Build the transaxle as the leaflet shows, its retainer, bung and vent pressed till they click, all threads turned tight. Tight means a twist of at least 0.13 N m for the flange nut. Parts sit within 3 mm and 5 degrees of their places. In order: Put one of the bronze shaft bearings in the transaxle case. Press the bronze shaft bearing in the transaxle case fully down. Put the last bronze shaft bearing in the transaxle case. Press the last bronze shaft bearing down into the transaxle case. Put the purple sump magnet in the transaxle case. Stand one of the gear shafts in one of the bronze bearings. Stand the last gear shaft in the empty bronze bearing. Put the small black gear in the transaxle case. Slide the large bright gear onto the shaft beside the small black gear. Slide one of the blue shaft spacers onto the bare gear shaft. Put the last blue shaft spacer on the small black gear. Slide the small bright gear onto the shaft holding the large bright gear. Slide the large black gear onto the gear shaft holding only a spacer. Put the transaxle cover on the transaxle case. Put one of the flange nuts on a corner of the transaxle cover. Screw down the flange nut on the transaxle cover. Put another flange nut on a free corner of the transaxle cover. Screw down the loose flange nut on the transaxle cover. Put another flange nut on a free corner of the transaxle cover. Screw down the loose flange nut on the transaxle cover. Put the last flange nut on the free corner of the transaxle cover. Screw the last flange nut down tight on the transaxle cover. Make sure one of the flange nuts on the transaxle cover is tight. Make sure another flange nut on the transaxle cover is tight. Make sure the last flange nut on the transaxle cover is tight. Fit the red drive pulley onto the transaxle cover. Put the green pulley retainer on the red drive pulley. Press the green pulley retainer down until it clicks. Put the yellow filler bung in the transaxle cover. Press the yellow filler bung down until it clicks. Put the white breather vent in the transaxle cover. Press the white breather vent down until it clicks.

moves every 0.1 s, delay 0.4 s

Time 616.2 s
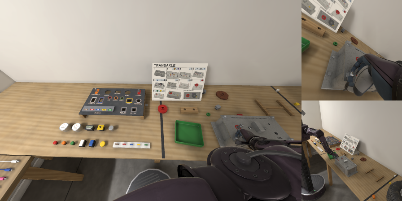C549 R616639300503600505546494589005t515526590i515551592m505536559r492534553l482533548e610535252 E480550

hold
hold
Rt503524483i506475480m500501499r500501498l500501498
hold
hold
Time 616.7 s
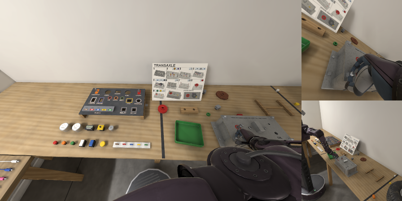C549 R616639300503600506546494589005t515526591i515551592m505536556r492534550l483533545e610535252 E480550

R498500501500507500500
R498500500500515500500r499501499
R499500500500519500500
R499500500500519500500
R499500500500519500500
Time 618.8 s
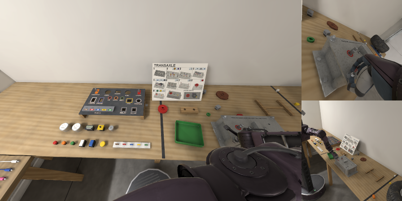C549 R616639300506600503588494547005t509527591i516552593m505537553r491536547l482535543e610538259 E480550

R499501499500493500500t507514493i502485492
R499501499500485500500t499500500i500499500
R499501499500482500500t500498500i501502500
R499500499500483500500t499496500i500504500
R499492500500488500500t501489499i500511499m500500502r500500501l500500501
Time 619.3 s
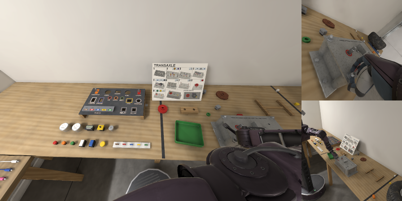C549 R616639300506600503590494542005t509527591i516552593m505537553r491536547l482535543e610539260 E480550

R499485500t503491500i499509499m500500505r500497503l501498502
R498481500t504495500i499505499m500499506r500498505l500498504
R498481501m500499506r500499503l500499503
R499484501t502501500r500500502l500500502
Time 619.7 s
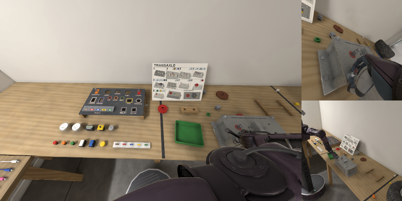C549 R616639300505600504578494562008t508525591i516554593m505537553r491536547l482535543e609537258 E480550

R499489500m500500503r500500502l500501503
R499494501t501500500
Rt501500500r500500502l500500501
Rr500500502l500500501
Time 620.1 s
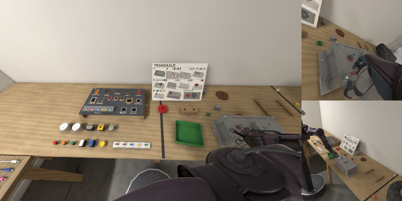C549 R616632300505600504576494565020t512517591i514562592m505536559r491534551l482533546e609531254 E480550

hold
R498500501500499500500r500500502l501499501
R499500506500496500500t500505499i500495498m500500499r500500501
R499500512500491500500t500501500i499499500m499500500l501499501
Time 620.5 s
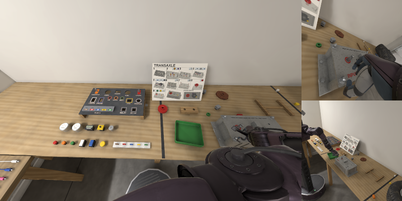C549 R616629300505600504576494565019t514517590i514562592m505536562r492534554l481534549e608528252 E480550

R499501519500486500500t501507498i501494498m500500499r500500499l500500499
R500501524500483500500t500499501i500501501m500500501r500500501l500500501
R500501526500481499500l500500501
R500501527500480499500t500497501r500500501l500500501
R500501527500480500500
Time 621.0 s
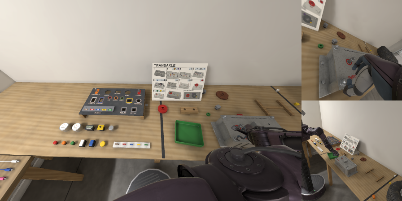C549 R616629303504600505571494570015t514520590i514559591m505536562r492534555l482533550e608529253 E480550

R500500527500481500500
R500500527500481500500
R500501527500481500500
R499501525500482500500
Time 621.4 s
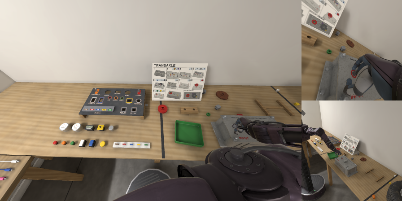C549 R616630313503600505550494586016t514520591i514560592m505536563r492534556l482533551e608531256 E480550

R499500523500483500500
R499501520500486500500
R499502516500489500500
R500504510501493500500
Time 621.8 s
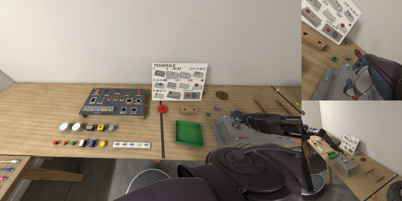C549 R616631325501600506523494597016t514519591i514560592m505536563r492534556l482533551e609535260 E480550

R499506505501496500500
R499506502
R498504501
hold
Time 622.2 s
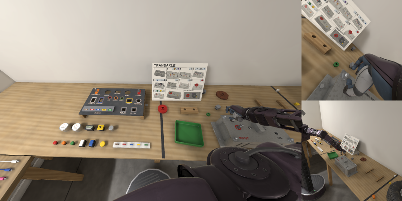C549 R616632333500600505502495600016t514519591i514560592m505536563r492534556l482533551e609540263 E480550

hold
hold
hold
hold
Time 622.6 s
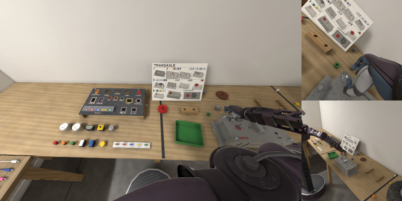C549 R617634335500600506499494600016t514519591i514560592m505536563r492534556l482533551e610544263 E480550

hold
R499506499500502500500
R499512499500504500500
R499512500
R499508501
R499504501
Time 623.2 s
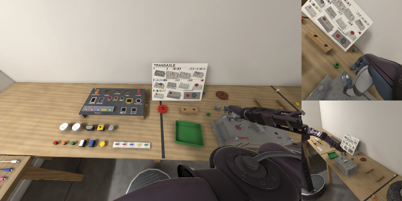C549 R617635334500600506499494600016t514519591i514560592m505536563r492534556l482533551e610544263 E480550

hold
hold
hold
hold
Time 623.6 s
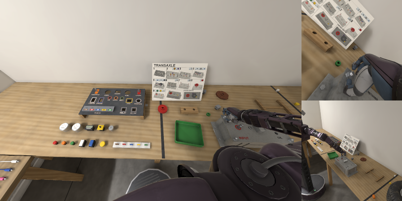C549 R617639334500600506502494600016t514519591i514560592m505536563r492534556l482533551e610548264 E480550

R498499500t500505500i500495500
R498498500
R498498500i500495500
Ri501495500
Ri501495500
Rt501502500i501495500
Rt501503500i500500499
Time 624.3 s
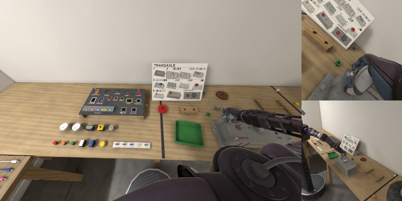C549 R617639334500600506502494600011t514522591i514557592m505536563r492534556l482533551e610548264 E480550

Rt500503500
Rt500503498i501494497m500500499r500500499l500500499
Rt501513492i503483491m500500498r500500498l501500498
Rt503521486i505476484m500500497r500500497
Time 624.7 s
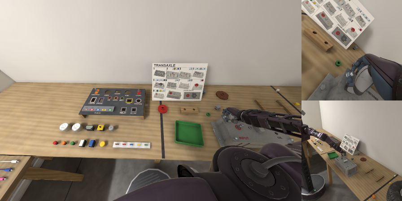C549 R617639334500600506502494600007t514525591i515552592m505536563r492534556l482533551e610548264 E480550

Rt503524485i505476482m500500497l501500498
Rt503525484i505476482m500500497r500500497l501500498
Rm500500497
R498499499500501499500i506475481r500500498l500500498
